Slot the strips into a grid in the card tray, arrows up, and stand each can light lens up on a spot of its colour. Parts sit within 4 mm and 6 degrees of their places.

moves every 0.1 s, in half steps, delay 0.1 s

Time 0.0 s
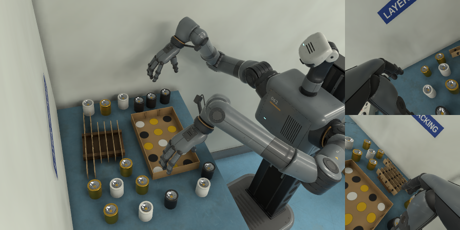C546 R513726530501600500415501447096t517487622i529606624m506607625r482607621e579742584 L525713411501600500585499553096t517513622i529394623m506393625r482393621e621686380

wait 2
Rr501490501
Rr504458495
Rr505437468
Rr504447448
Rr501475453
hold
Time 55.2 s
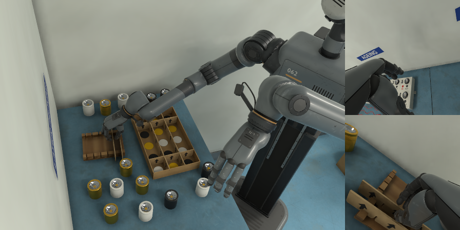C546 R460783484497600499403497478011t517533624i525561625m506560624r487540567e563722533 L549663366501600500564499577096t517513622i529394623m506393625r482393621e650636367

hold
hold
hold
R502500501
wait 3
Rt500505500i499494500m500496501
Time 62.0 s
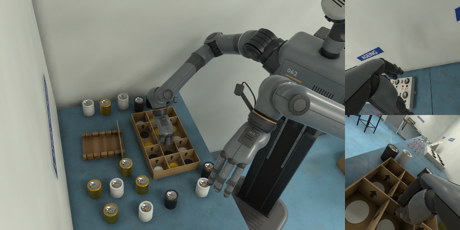C546 R521785483504600492536491407000t517539623i524554625m506554624r486543557e568702560 L549663366501600500564499577096t517513622i529394623m506393625r482393621e650636367

Rt501507498i500495499m500497499
Rt501500500i500499500m500499500
Rt500499500i500501500m500501500
Rt500499500i500502500m500502500
R500502500t500498500i500502500m500503500
Rt500497500i500503500m500503500
Rt500495500i501505500m500505500r500499504
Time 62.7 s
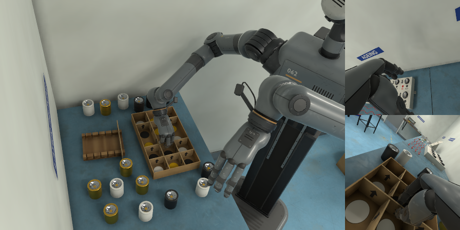C546 R521785483504600492536491407003t517537624i524556625m506556625r486543557e568702560 L549663366501600500564499577096t517513622i529394623m506393625r482393621e650636367

Rt500497500r500498506
Rt500498500r500498507
Ri500501499r500499505
R500486500r500500504
R500464500e499476514
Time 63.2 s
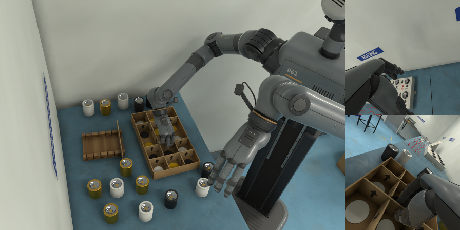C546 R521784483504600492536491407011t517533623i525561624m506561625r487540565e568702560 L549663366501600500564499577096t517513622i529394623m506393625r482393621e650636367

R500444500499506502500r500500502
R499434502500516500500
R493438502500526500500
R482454501500532500500
R470474502498536499500
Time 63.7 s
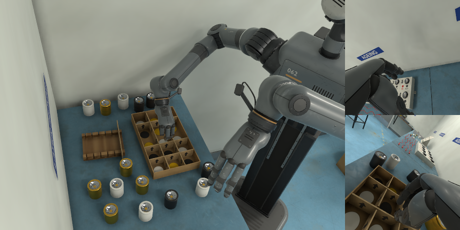C546 R519769483501600492519491402011t517533623i525561624m506561625r487540567e572694566 L549663366500600500564499577096t517513622i529394623m506393625r482393621e650636367

R463484502498538499500
R460492502499538502500
R462498503499538502500
R462500503500538500500
R460502502500538500500
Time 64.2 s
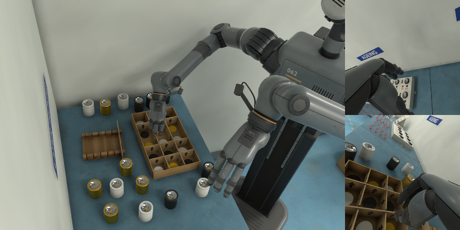C546 R508767484499600491484491402011t517533623i525561624m506561625r487540567e575695567 L549663366501600500564499577096t517513622i529394623m506393625r482393621e650636367

R460504502499538502500
R460504502499536502500
R460504502500538500500
R460504502500538500500
R462504503499538502500
